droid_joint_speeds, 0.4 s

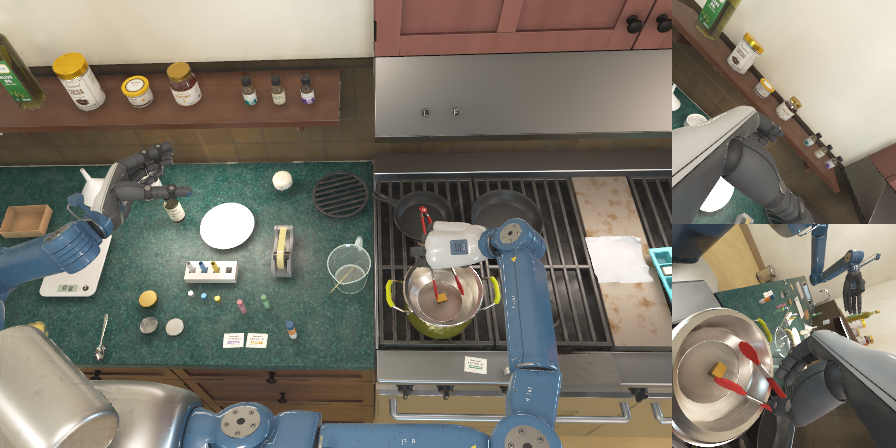R joints 61 97 -65 91 -39 71 60, 580 -648 183, 49 10 -86, -10 99 6, 31, tips 20 40 177, 33 93 178, 9 93 178, -14 57 94, -31 56 85. L joints 65 33 -49 139 24 -85 145, 653 -32 457, 47 -87 -17, -86 -49 13, 136, tips 21 15 175, 30 -148 177, 6 -149 178, -18 -150 173, -40 -147 146. Torso joints 425. Camera -91 -479 1393, 53 6 -84, 3 -100 -6

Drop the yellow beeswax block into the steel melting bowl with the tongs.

[0.07, -0.32, 0.22, -0.22, -0.46, 0.52, 0.65, 0.76, 0.000, 0.000, 0.000, 0.000, 0.000, 0.000, 0.000, 0.000, 0.000, 0.000, 0.000, 0.000, 0.000, 0.000, 0.000, 0.00, 0.00, 0.00, 0.00, 0.00, 0.00, 0.00, 0.00, 0.000, 0.000, 0.000, 0.000, 0.000, 0.000, 0.000, 0.000, 0.000, 0.000, 0.000, 0.000, 0.000, 0.000, 0.000, 0.000]
